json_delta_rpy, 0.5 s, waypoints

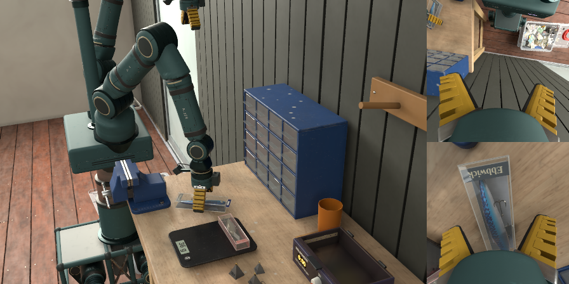R 267 -517 18, 0 0 -100, 52 85 0, 87. L 387 -72 490, 0 0 -100, 0 100 0, 87. Camera -93 -1749 823, 28 86 -42, 94 -33 -4

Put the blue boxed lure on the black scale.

{"right": {"position": {"x": 0.2, "y": -0.1, "z": 0.0}, "grip": 0.42}, "left": {"position": {"x": 0.0, "y": -0.1, "z": 0.0}}}
